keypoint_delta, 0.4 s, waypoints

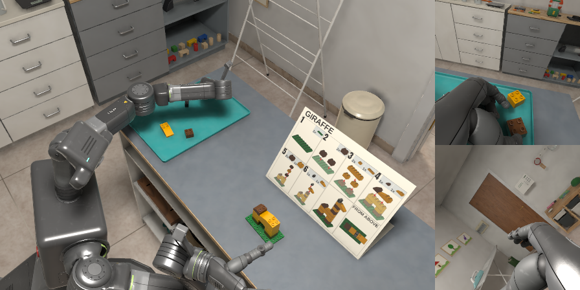R 120 750 335, 97 -6 25, 24 -11 -96, 96, tips 15 -12 123, 21 106 124, 4 106 125, -13 107 122, -28 104 102. L -10 1115 1327, 30 73 62, 90 0 -43, 29, tips 15 -16 124, 15 -77 125, 7 -43 74, -10 -41 66, -21 -39 60. Base. Camera 1174, 0 75 66, 100 0 0

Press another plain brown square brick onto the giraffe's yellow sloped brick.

R500500500500500500500500500t500500500 L509532514504500496496500501t500500500i500500500m500500500r500500500l500500501 B500500500
